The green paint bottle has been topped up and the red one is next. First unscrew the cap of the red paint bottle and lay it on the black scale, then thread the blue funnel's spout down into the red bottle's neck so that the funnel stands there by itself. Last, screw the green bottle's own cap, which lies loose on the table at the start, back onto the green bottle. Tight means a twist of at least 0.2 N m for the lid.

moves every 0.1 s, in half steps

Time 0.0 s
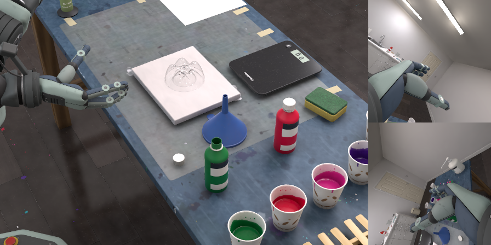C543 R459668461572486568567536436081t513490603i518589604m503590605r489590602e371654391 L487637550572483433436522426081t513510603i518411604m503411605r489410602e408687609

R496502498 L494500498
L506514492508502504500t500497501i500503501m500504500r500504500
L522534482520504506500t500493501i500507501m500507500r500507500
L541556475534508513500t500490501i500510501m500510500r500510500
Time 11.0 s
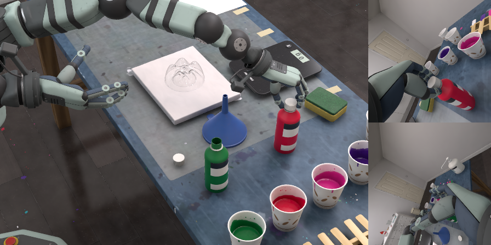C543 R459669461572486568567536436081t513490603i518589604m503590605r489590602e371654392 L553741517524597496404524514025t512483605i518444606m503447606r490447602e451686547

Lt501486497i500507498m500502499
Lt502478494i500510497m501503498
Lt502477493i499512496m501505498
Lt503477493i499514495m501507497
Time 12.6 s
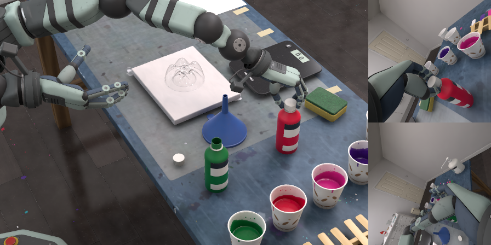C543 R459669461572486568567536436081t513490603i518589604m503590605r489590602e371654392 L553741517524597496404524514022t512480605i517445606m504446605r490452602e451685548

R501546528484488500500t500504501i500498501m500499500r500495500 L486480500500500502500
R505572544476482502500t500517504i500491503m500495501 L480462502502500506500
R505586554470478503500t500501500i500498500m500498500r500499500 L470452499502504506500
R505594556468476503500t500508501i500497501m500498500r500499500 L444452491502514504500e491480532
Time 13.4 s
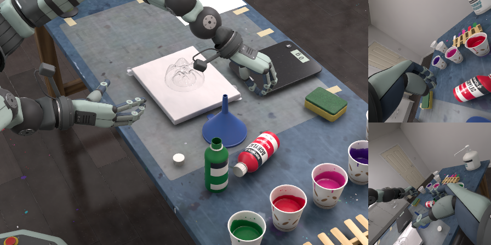C543 R462703484549519585584515448073t512498606i518584606m503585606r490585602e394664397 L531728513519598493408520534000t514463601i518455603m504452603r490452602e443673566

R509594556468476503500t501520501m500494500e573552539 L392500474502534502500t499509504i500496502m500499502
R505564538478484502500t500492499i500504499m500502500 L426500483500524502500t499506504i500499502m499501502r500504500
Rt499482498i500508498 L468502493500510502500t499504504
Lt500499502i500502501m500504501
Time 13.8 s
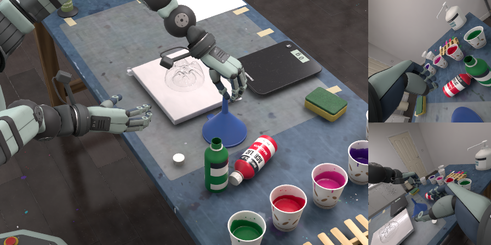C543 R464717492539533586589508456066t513503607i518581606m503583606r490585602e403670401 L517728510518598490415520549002t513468604i518453605m503454605r490456602e438672575

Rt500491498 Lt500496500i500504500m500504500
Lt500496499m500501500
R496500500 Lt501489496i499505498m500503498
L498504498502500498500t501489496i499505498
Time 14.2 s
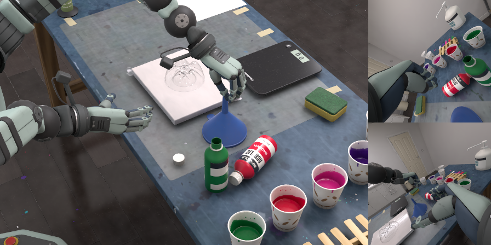C543 R464717492539533586589508456077t513494605i518584606m503584606r490585602e403670401 L517728510517598490415519550000t513465604i518456605m503457605r490457602e438672575

L504514492506502494500t500503501i500493501m500491502r499489502
L512530482514504490500t500527503i501476503m499475503r499475503
L524546476520504486500t500541501i501465501m499465502r500465501
L531558471524506484500t500537500i500471500m501472500
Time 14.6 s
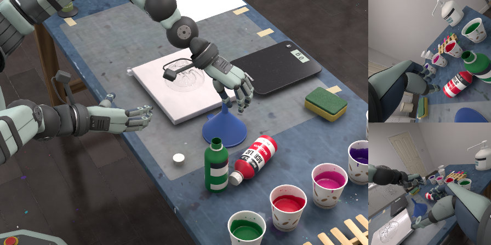C543 R464717492540533586589508456077t513494605i518584606m503584606r490585602e403670401 L521734508523597499418520553034t512483607i518436608m502437608r489436605e441673570

L531566471524506484500i499480497m501483498
L529564475520504486500m501490498r500490497
L526564481514504490500
L522558486508502494500
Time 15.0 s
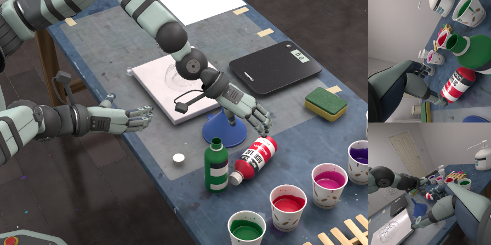C543 R464717492540533586589508456077t513494605i518584606m503584606r490585602e403670401 L528748503532594512422519559075t512505605i518417605m503418606r489418602e447678558

L516548492
L510536494
L504524496
L500516498
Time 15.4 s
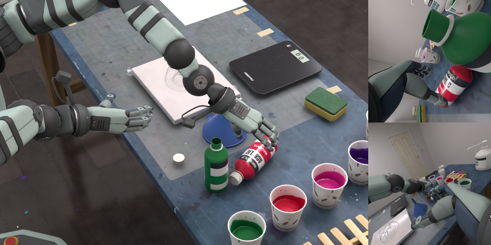C543 R464717492539533586589508456077t513494605i518584606m503584606r490585602e403670401 L532756502533593514422519560076t512505605i518416605m503417605r489416602e449683554

hold
L496502498
hold
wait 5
L498510502t500499500i500502500m500502500r500502500
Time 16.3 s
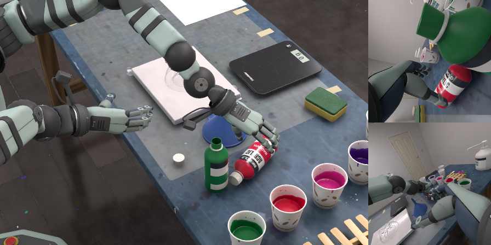C543 R464717492539533586589508456077t513494605i518584606m503584606r490585602e403670401 L532757502533593513422519560076t512505605i518416605m503417605r489416602e450683554

L500524506498500500500m500501500e510538502
L500542506t500492501i500505501m500503500
L500552506498500498500t500499500i500501500m500501500
L498546502498500498500t500496501i500503501m500502500
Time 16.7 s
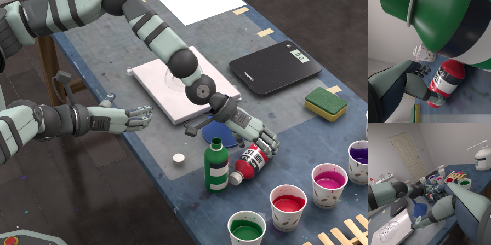C543 R464717492539533586589508456077t513494605i518584606m503584606r490585602e402670401 L533765503533593512422520560068t512500605i517420606m503419605r489418602e451689555

L496534500t500503499i500498500m500499500
L496522498498500500500t500502499
L494516498m500499500
L496508500
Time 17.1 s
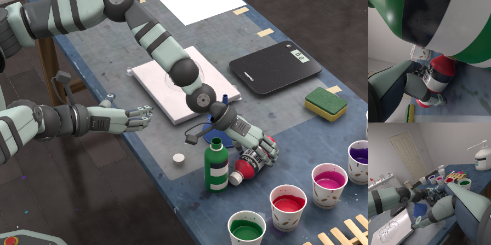C543 R464717492539533586589508456077t513494605i518584606m503584606r490585602e402670401 L533771503533594511422521560072t512503605i518418606m503418605r489418602e452692554

L496502500
hold
hold
Lt500496500i500502500m500503500r500505500
Lt500495500i500503500m500505500r500506500
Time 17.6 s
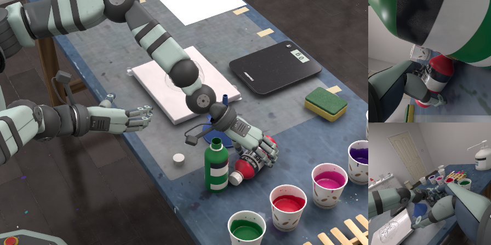C543 R464717492539533586589508456077t513494605i518584606m503584606r490585602e402670401 L533771503533594511422521560069t512501604i517419606m503419605r489420602e452692554

Lt500495500r500506500
Lt500495500i500503500m500505500r500506500
Lt500495500i500503500m500505500r500506500
Lt500495500m500505500r500506500
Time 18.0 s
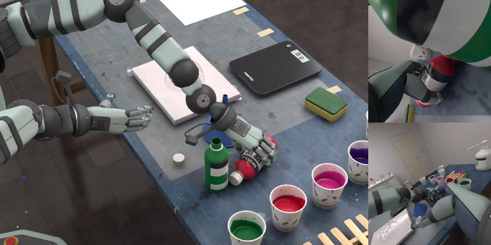C543 R464717492539533586589508456077t513494605i518584606m503584606r490585602e402670401 L533771503533594511422521560058t513495604i517423606m503426605r489428602e452692554

Lt500495500i500503500m500505500r500505500
Lt500495500i500503500m500505500r500505500
Lt500496500m500505500r500500501
Lt500501500i500503500m500505500r500499500
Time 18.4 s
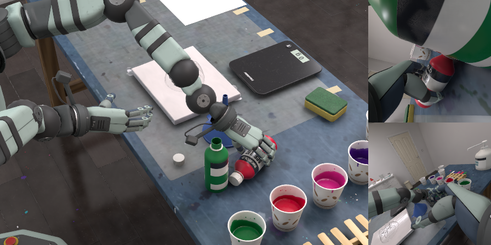C543 R464717492539533586589508456077t513494605i518584606m503584606r490585602e402670401 L533771503533594511422521560052t513492604i517426606m503430606r489430602e452692554

Lm500500499
Li500503500
Li500503500m500499500
hold
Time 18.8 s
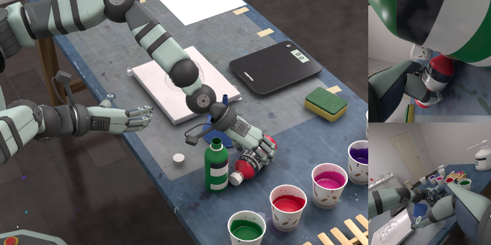C543 R464717492539533586589508456077t513494605i518584606m503584606r490585602e402670401 L533771503533594511422521560052t513494604i517430606m503429605r489429602e452692554

Li500503499
Li500504500
Li500504500
Lt500492500i500503500m500502500r500501500
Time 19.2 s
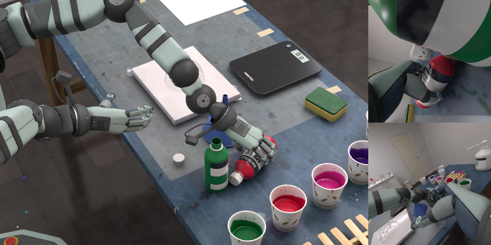C543 R464717492539533586589508456077t513494605i518584606m503584606r490585602e402670401 L533771503533594511422521560050t513494604i517432606m503430605r489429602e452692554

Lt501479498i500510499m500506499r500503500
Lt502467493i500517497m500510498r500505500
Lt503466491i500519496m500510497r500505500
Lt503466490i500522495m500513497r501505500
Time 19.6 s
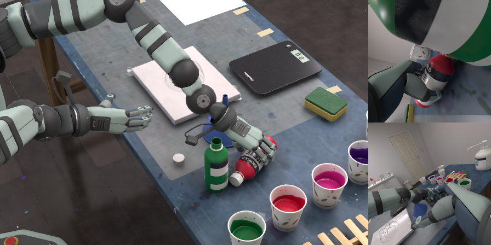C543 R464717492539533586589508456077t513494605i518584606m503584606r490585602e402670401 L533771503533594511422520560045t513489604i518432605m503431605r489430602e452693554

Lr501506500
Lt501467491
Li499522495
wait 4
L496496498
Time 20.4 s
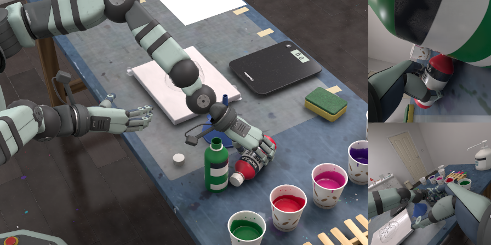C543 R464717492539533586589508456077t513494605i518584606m503584606r490585602e402670401 L533771503533594511422521560045t514490604i518433605m503432605r490431602e452692554

hold
hold
hold
hold
Lt500466490e502502482
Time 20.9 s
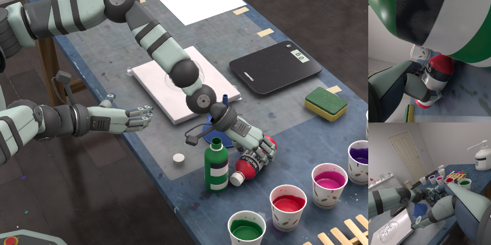C543 R464717492539533586589508456077t513494605i518584606m503584606r490585602e402670401 L533771503533594511422521559045t514490604i518433605m503432605r490431602e452692554

Le503494472
Le501492470
Le503496466
L496492500
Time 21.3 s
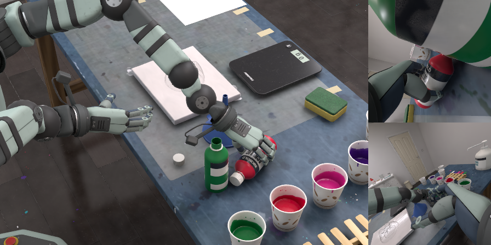C543 R464717492539533586589508456077t513494605i518584606m503584606r490585602e403670401 L533771503533594511422520560045t514489604i518433605m503432605r490431602e451688549

L500484502e502502482
L504472506
L508452506
L512430510496502506500
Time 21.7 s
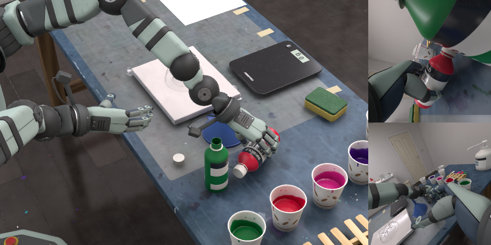C543 R464717492539533586589508456077t513494605i518584606m503584606r490585602e403670401 L535764504533594511422520560045t514489604i518433605m503432605r490431602e450683548

L512410512494506512500
L506400514492508518500t499466490
L500398514490510524500
L486402514485514530500
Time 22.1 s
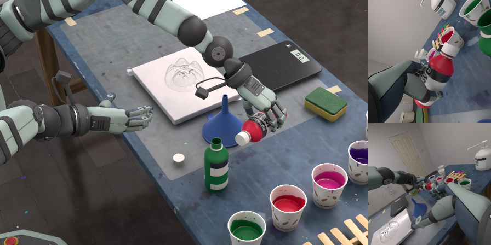C543 R464717492539533586589508456077t513494605i518584606m503584606r490585602e403670401 L537743507519598502424513564045t512490604i518433605m503432605r490431602e447675551

L470412515483518534500
L446432519481518536500
L428452521481518538500
L418464520481518540500
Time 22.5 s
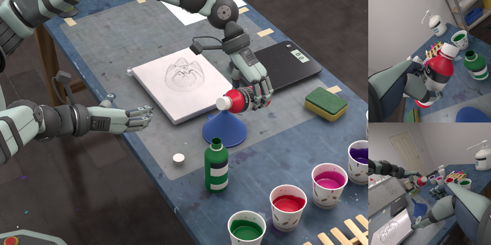C543 R464717492539533586589508456077t513494605i518584606m503584606r490585602e403670401 L525730511492599488431503572045t511490604i518433605m503431605r490431602e443670558

L416468520479520540500
L418472520479520540500t503466491m501512498r500506499
L420480520481520540500
L424496523481520540500
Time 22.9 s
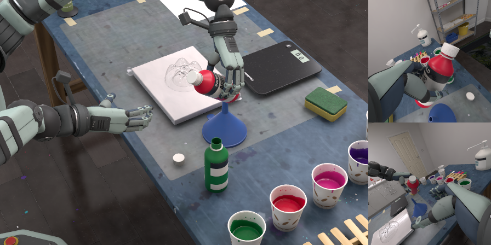C543 R464717492539533586589508456077t513494605i518584606m503584606r490585602e403670401 L507724515462590477442497581045t511490604i518433605m504432606r489431602e440670567

L428516525481520542500
L429532527481520542500
L431538527481518540500
L432538525479518540500
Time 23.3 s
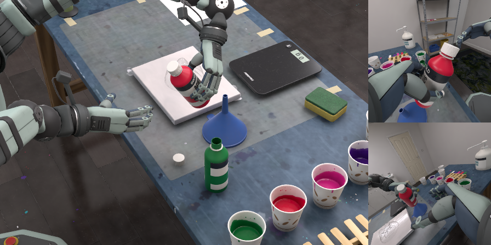C543 R464717492539533586589508456077t513494605i518584606m503584606r490585602e402670401 L493730521435570472456494589045t511490604i518433605m504432606r489431602e441678575

L432538525479520540500
L432542525481520540500
L432546525481520540500t504466490
L438560521483516534500
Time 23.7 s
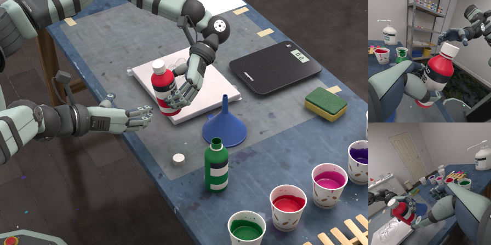C543 R464717492539533586589508456077t513494605i518584606m503584606r490585602e402670401 L478739526414544475470497595045t512490604i518433605m504432606r489431602e442691581

L446578515487512528500
L456586509492510520500
L466584505494508514500e514582478
L478566502496504506500e512572478
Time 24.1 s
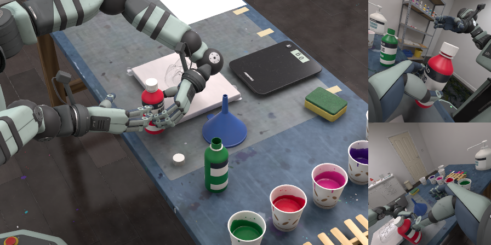C543 R464717492539533586589508456077t513494605i518584606m503584606r490585602e402670401 L471756529407530478477500597044t512489604i518433605m504432606r489431602e444704581

L486544500e510554480
L492526498500500500500
L492518498
L494510498
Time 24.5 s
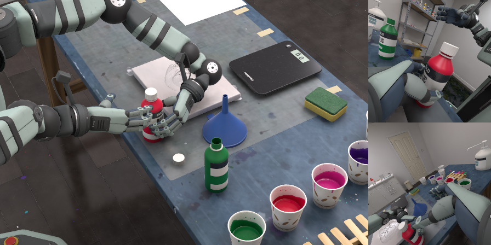C543 R464717492539533586589508456077t513494605i518584606m503584606r490585602e403670401 L470762529407530478477500597044t513489604i518433605m504432606r489431602e444710580

L496506498
hold
hold
hold
L496498498
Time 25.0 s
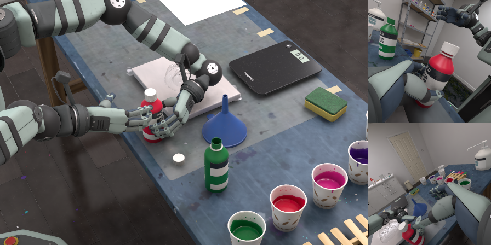C543 R464717492539533586589508456077t513494605i518584606m503584606r490585602e403670401 L470762529407530478477501597044t514490604i518433605m504432606r489431602e444711579

hold
hold
hold
L494500500500498500500t501475495i499515497m500508498r500504500
L494502500500496500500t500493500i500504500m500502500r500501500
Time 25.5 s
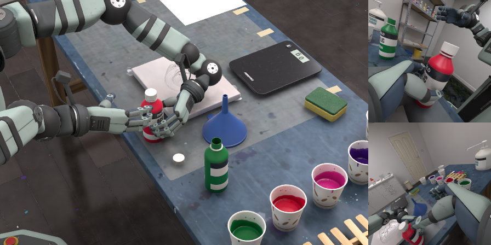C543 R464717492539533586589508456077t513494605i518584606m503584606r490585602e403670401 L470762529407529477476501597045t514490604i518433605m504432606r489431602e444711579

Lt500501500i500499500m500499500r500499500
hold
Li500499500m500499500r500499500
L494498498t499500500i500499500m500499500r500499500
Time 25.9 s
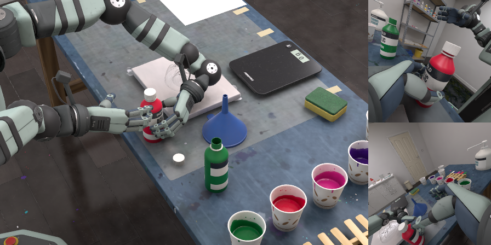C543 R464717492539533586589508456077t513494605i518584606m503584606r490585602e403670401 L470763529407529476475501597049t514492604i518431605m504430606r489430602e444711580

L498494500502502496500t499502500i500497500m500497500r500496500
L506486500502506492500t499507500i500493500m500494500r500493500
L522470502500508486500t499509500i500491500m500491500r500490500
L494498498500500500500t499509500i500490500m499490500r500490500
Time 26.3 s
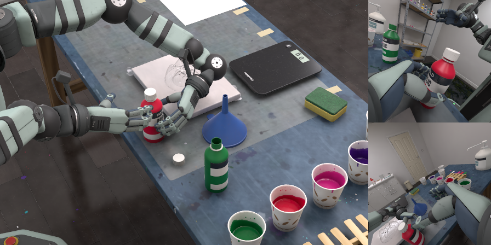C543 R464717492539533586589508456077t513494605i518584606m503584606r490585602e403670401 L474759529409535479479502598064t513499604i518423606m504423606r489422602e445709578

Lt499507500i500492500m499491500r500491500
Li499496500m499496499r500496500
Lt500501500r500499500
Lr500501500
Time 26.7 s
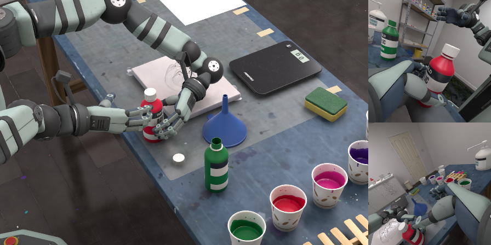C543 R464717492539533586589508456077t513494605i518584606m503584606r490585602e403670401 L471762529408531478477501597074t512504604i517417606m503417605r489416602e444710579

L494498496r500501500
L494492498502496496500
L494480500504492490500
L496460504506486478500
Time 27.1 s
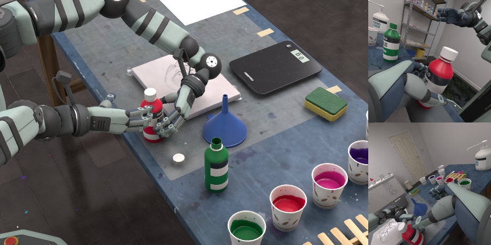C543 R464717492539533586589508456077t513494605i518584606m503584606r490585602e403670401 L471760529410536475473500596074t513504604i517417606m503417605r489416602e443707581

L498438504511482466500
R496508504498498500500 L500428502513486456500
R498522512494496500500 L500430498515500448500
R502538522488492502500 L502434496517514446500
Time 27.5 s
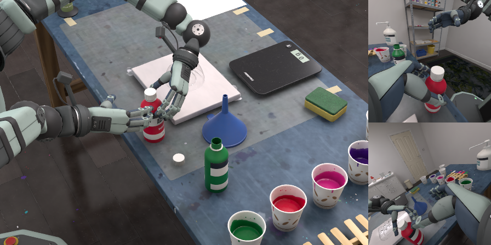C543 R464720494538536585590507457077t513494605i518584606m503584606r490585602e404671402 L473747530429566475468501595074t513504604i517417606m503417605r489417602e437685587

R505554534482488502500 L502436496517518446500
R505562540480486502500 L496444496515520448500
R503564542480486502500 L488454494509526448500
R501562542480488502500 L482464492505530450500
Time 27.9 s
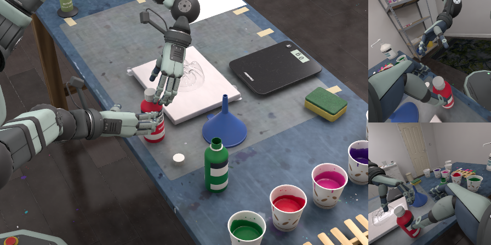C543 R465733502528549583594503466077t513494605i518584606m503584606r490585602e411675410 L473737529456590492485502599074t513504604i517417606m503417605r489417602e429664581

R503564544480488502500 L480466492505532450500
R507562546482490500500 L478472494505534452500
R509556550488492500500 L476480494503536454500
R507546546494496500500 L478490496501532460500e482480490
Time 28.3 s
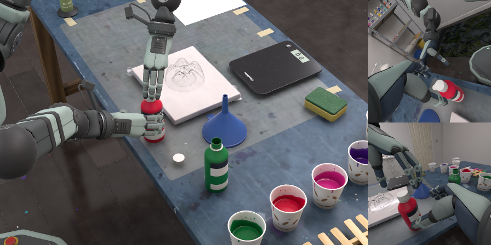C543 R467746513522558578596500473077t513494605i518584606m503584606r490585602e418680422 L471732529489599501511500599074t513504604i517417606m503417605r489417602e420651575

R505534536498498500500 L484498498499526470500e494494498
R504520522 L488502500496516484500e508506500
L492502498498508494500e516510498
hold
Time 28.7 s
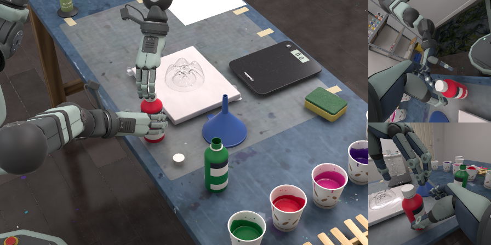C543 R468750517522559578596500473077t513494605i518584606m503584606r490585602e421684428 L470732529500600500521500598074t513504604i517417606m503417605r489417602e416648575

hold
R496500498
hold
hold
R494500498 L498502498
